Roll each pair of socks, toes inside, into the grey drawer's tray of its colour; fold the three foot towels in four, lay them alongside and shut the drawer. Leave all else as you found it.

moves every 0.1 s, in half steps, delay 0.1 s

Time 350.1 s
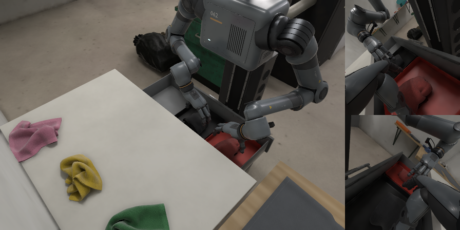C548 R526715448500600499570500429096t517482619i529608623m506613621r481613618e501674552 L560716410500600500557500418096t517519619i529392623m506387621r481387618e641672440

hold
R500500500 L500500500
hold
R499498499t500502501i500502499m500498501r500498501 L500498497t500498501i500498498m500502501r500502501
R497492497 L501492493
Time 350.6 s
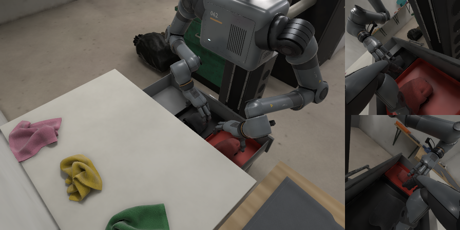C548 R526713448500600499570500429096t517482619i529608623m506613621r481613618e501674551 L560715410500600500557500418096t517519619i529392623m506387621r481387618e641672440

R494486495t500504502i500498500m500496502r500497502 L502484489t500495503i500501501m500504503r500504502
R490480490i500498501m500501500r500496503 L502478483t500496502m500499500r500504502
R487474488t500505501i500496501m500499500r501493502 L499474477t500495501i500504501m500501500r501507502e502498469
R485470486t500502501i500499500m500497501r500497501 L496470475t500496501i500503501m500504501r500502501e510490452
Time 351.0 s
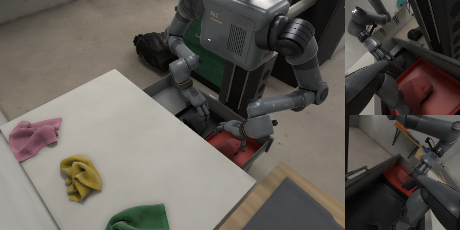C548 R525710447500600499570500429096t517485621i529604624m506610623r482609620e500674550 L560711407500600500557500418096t517515621i529394623m506389623r482392620e641673438

R484470485t500506502i500497500m500491502r500495500 L495470473t500497501m500507502r500504501e514486444
R480470484t500498500i500498501m500501500r500495500 L492470473t500500501i500503501m500509502r500505500e511484444
R477470484t500503501i500495501m500501500r501494500 L489470473t500496502i499505501e502486448
R473470483t500499500i500497500m500495500r500497500 L485470472t500493501m500506500r500505500e494492454
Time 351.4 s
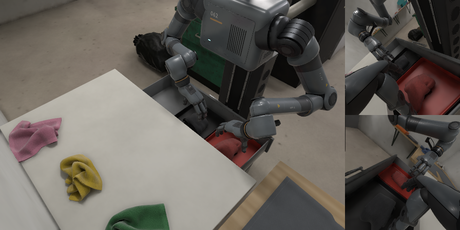C548 R521703443500600499570500429096t517488622i529602625m506607624r482602621e496675545 L559704401500600500557500418096t517512622i529398625m506397624r482398621e643670427

R467470480t500505502i500496500m500490501r500495500 L482470469500498500500t500494501i500505500m500505500r500505500e489494454
R460468479501502501500t500509501i500498499m500491501 L480468465500496500500t500494500m500505500e487494452
R455466477t500510502i500496500m500494501r500495500 L478466463500494500500t500496501i500501500m500501500r500504500e486492451
R451468476500502500500t500507500m500495500 L475468460500492500500t500499500m500501500r500501500e479496455
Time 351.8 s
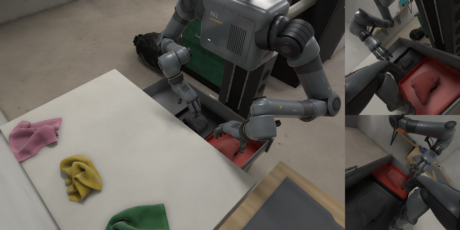C548 R513696439499600500570500428086t517494624i528596625m506599624r483597621e492675540 L555697394500600500558500419084t517504623i528404625m506403625r483403621e641668416

R450472478i500499500m500499500r500497500 L473472458501492501500t500499500r500503500e476496458
R454478482500504500500t500504500i500497500m500499500 L472476460501490501500t500495500i500502500m500502500e483488454
R458484483t500501500i500499500m500499500r500498500 L472480460500490500500t500497500m500504500r500503500e489482454
R463488487500504500500t500503500 L473484458500488500500t500497500i500503499m500505500r500502500e483488462
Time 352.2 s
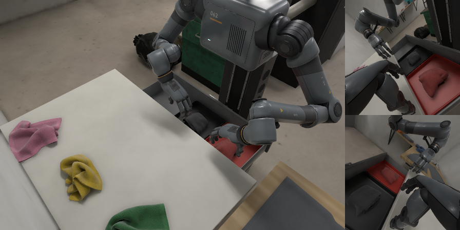C548 R503690435500600500568500427078t517500624i528593625m506596625r483593621e486674534 L549692385500600500564500423080t517501624i528404625m506404624r483406621e637667406

R466490487500506500500t500507500i500498500m500497500r500498500 L470486459499484501500t500498500i500503500m500505500r500502500
R467492488500506500500t500501500i500498500m500496500 L467488459499480501500i500504500r500502500
R466492490500506500500t500503500i500498500m500498500r500498500e495500487 L465490459500476500500t500496500i500501500m500501500r500502500
R466494490500508500500t500498500m500498500 L462490459500472500500t499500500m500501500
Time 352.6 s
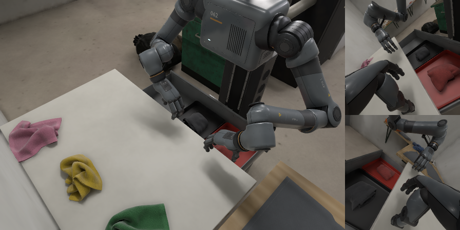C548 R495688432500600500566500425071t517504624i528591625m506592624r483592621e483673531 L542689376500600500573500432073t517498624i528408625m506409624r483409621e632665399

R467494488500510500500t500501500 L460490457500470500500t499500500r500502500
R467492488500510500500t500499500i500499500m500498500 L458490458499468501500t500496500i500503500m500502500
R467492488501510501500t500501500i500500499m500499500r500499500 L456492459499466501500t500497500m500502500r500502500
R469494490501510501500t500505500i500498500m500499500 L456492462500464500500i500502500m500501500
